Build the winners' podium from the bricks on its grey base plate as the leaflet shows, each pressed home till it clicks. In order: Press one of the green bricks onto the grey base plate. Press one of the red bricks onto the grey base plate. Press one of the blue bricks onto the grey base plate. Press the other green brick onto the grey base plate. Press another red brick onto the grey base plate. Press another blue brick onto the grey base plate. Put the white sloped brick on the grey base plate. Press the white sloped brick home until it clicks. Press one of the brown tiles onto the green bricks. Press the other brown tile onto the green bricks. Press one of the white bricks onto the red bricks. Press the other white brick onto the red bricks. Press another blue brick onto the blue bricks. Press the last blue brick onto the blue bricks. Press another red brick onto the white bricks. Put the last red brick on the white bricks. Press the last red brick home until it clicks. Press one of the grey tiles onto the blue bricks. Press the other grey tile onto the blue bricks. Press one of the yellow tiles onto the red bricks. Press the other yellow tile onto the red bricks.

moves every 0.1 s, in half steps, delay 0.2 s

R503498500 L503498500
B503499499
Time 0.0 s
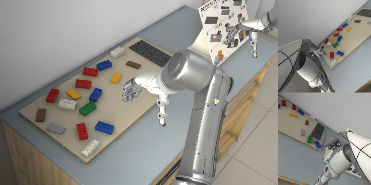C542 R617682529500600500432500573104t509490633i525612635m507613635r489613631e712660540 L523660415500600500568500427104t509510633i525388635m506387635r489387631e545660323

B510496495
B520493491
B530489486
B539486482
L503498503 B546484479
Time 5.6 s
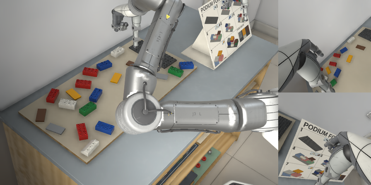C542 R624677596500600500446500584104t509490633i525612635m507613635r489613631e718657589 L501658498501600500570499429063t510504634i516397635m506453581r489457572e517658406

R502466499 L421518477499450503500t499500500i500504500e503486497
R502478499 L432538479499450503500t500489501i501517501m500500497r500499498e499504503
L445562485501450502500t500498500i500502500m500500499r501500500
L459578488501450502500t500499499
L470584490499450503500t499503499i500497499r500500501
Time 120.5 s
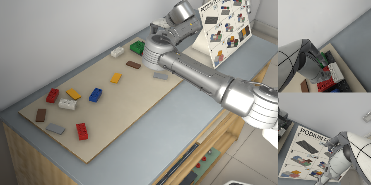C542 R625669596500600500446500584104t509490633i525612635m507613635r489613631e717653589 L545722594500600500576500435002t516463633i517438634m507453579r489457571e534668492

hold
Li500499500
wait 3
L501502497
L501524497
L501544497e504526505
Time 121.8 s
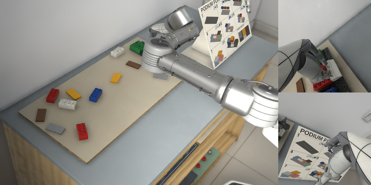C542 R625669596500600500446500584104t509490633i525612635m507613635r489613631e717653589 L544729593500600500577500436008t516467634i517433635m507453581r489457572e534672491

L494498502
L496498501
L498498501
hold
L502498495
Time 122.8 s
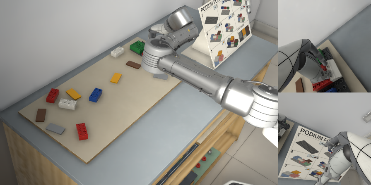C542 R625669596500600500446500584104t509490633i525612635m507613635r489613631e717652589 L544730594500600500577500436008t516466634i517433635m507453581r489457572e534672491

L499536498
L499538498
hold
hold
hold
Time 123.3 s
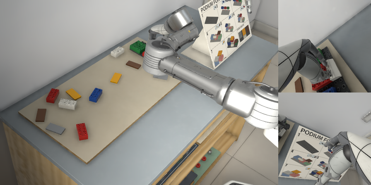C542 R625669595500600500446500584104t509490633i525612635m507613635r489613631e717653589 L544730593501600501576500435007t516466633i517433635m507453581r489457572e534673492

L499504498t499505501i499496500
L499474498t499507501i500495500
L499452498501500504500t499508501
L502444495t500503500
L502464493t500499500
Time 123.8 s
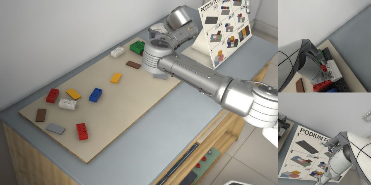C542 R624670597500600500446500584104t509490633i525612635m507613635r489613631e717653589 L544724594501600500576499435016t515472634i517428635m507453581r489457572e534671491

L501486497
hold
hold
hold
hold
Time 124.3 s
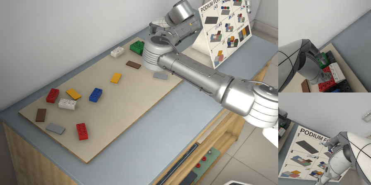C542 R625669596500600500446500584104t509490633i525612635m507613635r489613631e717653589 L544722594500600500576500435015t515471634i517428635m507453580r489457572e534669491

L500496496
hold
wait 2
Lt500501500i499498501
Lt498509501i498488502
Lt496523502i499476502
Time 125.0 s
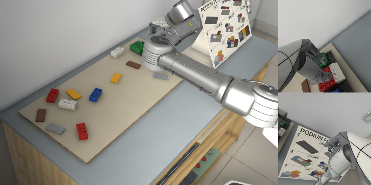C542 R625669596500600500446500584104t509490633i525612635m507613635r489613631e717652589 L544721593500600500576500435016t515472634i516426636m507453580r489457572e534669491

Lt495531500i500467499
Lt495529498
Lt497518497i501484497
Lt499509498
hold
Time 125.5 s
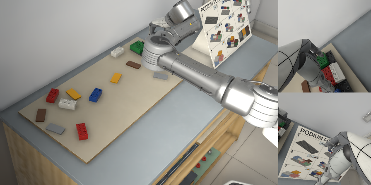C542 R625669596500600500446500584104t509490633i525612635m507613635r489613631e717653589 L544721593500600500576500435069t509507634i516391635m507453580r489457572e534669491

hold
L485488482500522500500t501497501i500504501e479490474
L468480467500544500500t501493501i500507501e456484442
Re498502501 L458482456502552499500t502490500i500509500e453488428
L457490454502552499500t502490500i500506499
L457494454500552500500t502491499
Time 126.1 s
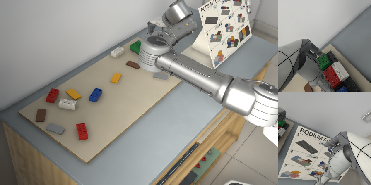C542 R625669596500600500446500584104t509490633i525612635m507613635r489613631e717652589 L540719589500600500562500421063t509505634i516398637m507453580r489457572e526666481

L457496454499552498500t502491498i500505499
L455498455501552497500t502490494i500507496
L457500454501552497500t503490492i500510493
L458504456500552500500t503490490i500510490
L458512458500552500500t501496495i500510491
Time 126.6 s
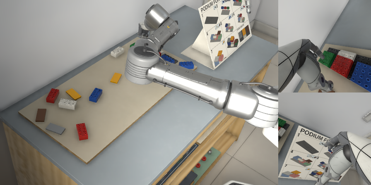C542 R625669596500600500446500584104t509490633i525612635m507613635r489613631e717652589 L528719578500600500518500402042t513488630i517408633m507453580r489457572e518664463

L462522461500552500500t501498497i500504495
L468528465499550498500i500503498
L478534476499546498500t500499499
L489536487502538499500t500498500i500502500
L497522493500522500500t500497500
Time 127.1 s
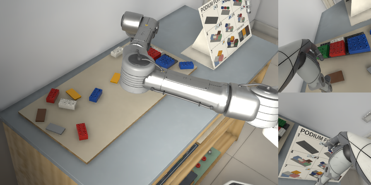C542 R624669596500600500446500584104t509490633i525612635m507613635r489613631e717652589 L517726567500600500466500406030t514482622i517419623m507453580r489457572e516667457

Lt500499501i500502500r500500499
L504498499500502500500t500495500i501506499m500500498r500500498
L502498499t500499500i500499500m499500500r501500500
Lt500499499i500501500m500500499
Li500497501m500500501r500500501
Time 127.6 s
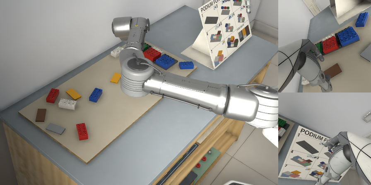C542 R625669596500600500446500584104t509490633i525612635m507613635r489613631e717652589 L517729567500600500457500410023t515478623i517424623m507453579r489457570e517670459

hold
Li500498500
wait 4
L502498499
hold
hold
hold
L502528499
L502554499
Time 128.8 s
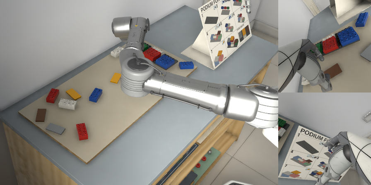C542 R624669596500600500446500584104t509490633i525612635m507613635r489613631e717652589 L517729567500600500457500410026t515478622i517420623m507453580r489457571e517670459

L502552499
L502532499
L503514497
L503502497
hold
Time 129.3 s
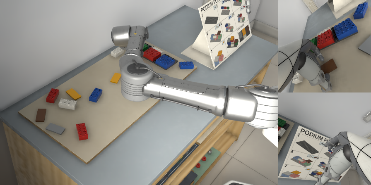C542 R624669596500600500446500584104t509490633i525612635m507613635r489613631e717652589 L517740567500600500457500410026t515478622i517420623m507453580r489457571e517676460

hold
Lt500498500i500501500
Lt501495500i500505500
hold
Lt501496500i501505500
Lt501496500i501505500
Lt501496500
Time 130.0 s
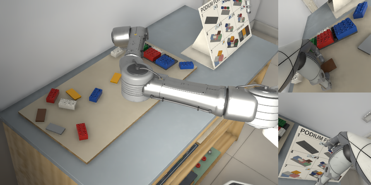C542 R624669596500600500446500584104t509490633i525612635m507613635r489613631e717652589 L517740567500600500457500410019t516473622i517425623m507453580r489457571e517676459

Lt500496500i500505500
Lt501496500i500505500
Lt500500501i499500500
Lt500497499i500503499m500500499r500500499
Lt500494498i501506497m500500497r500500497
Lt500495498i501504498m500500496
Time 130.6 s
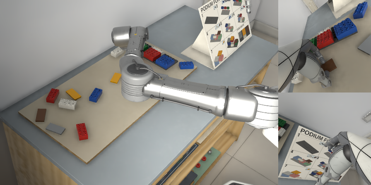C542 R624669596500600500446500584104t509490633i525612635m507613635r489613631e717652589 L517739567500600500457500410013t516470622i518429624m507453580r489457571e517676459

L502498499t500494498i501506498r500500497
L502492499t500493498i501507498m500500497r500500497
L502482499500498500500t500492498i501508498m500500497r500500497
L502474499500490500500t500491498i501508497m500500497r500500497
L503468501499482498500t500491498m500500497r500499497
L503462507499470496500
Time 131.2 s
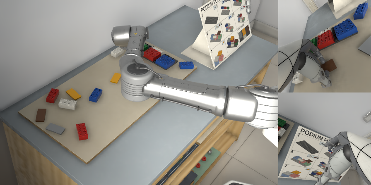C542 R624669596500600500446500584104t509490633i525612635m507613635r489613631e717652589 L517737567500600500458500409013t516470622i518429624m507453574r489457566e517674459

L506460517498458494500t500492498m500500497r500499497
L511464528500452494500t500492498m500500497
L511472534502452495500t500492498r500499498
L513482540502454495500t500491497m500499498
L516488541502454495500
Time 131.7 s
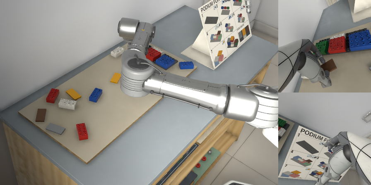C542 R624669596500600500446500584104t509490633i525612635m507613635r489613631e717652589 L518728572505600500492500400013t516470623i518429624m507453570r489455562e517669460

L516494541503452497500t500491497m500499499r500498499e514508542
L516496543503452497500e517512545
L514498544503452497500t500491498e521516550
L514502542503452497500t500491498e524518551
L514502542505452496500t500491497
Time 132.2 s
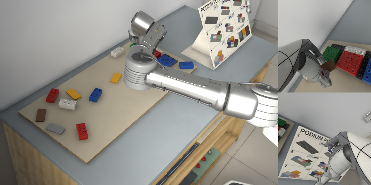C542 R625670596500600500446500584104t509490633i525612635m507613635r489613631e717653589 L522726585509599505540501408013t516470622i518429624m507452568r489453560e521671470

L516506541505454496500t500491497
L514514537504456499500t500491497
L511518530504460499500t500492497
L508514514502474499500t500492497
Lt500492497
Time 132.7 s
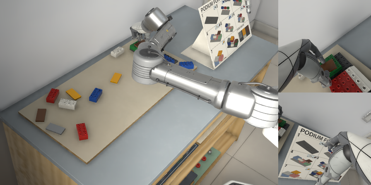C542 R625669596500600500446500584104t509490633i525612635m507613635r489613631e717652589 L526728595509599512571502430013t516470623i518429624m507452568r489453560e528676483

L501500497t500492498
Lt500492498
L501500497501500502500t500491498
L500506500492500507500t500491498
L500512500485498512500t500491497
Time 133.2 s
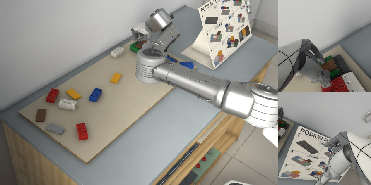C542 R625669596500600500446500584104t509490633i525612635m507613635r489613631e717652589 L526730597508599513577502436013t516470622i518429624m507452568r489453560e529677484

L504508499t500492497
L505502496497500503500t500492497
L502498495t500492498
L503498497t500492498
L503498501t500492498
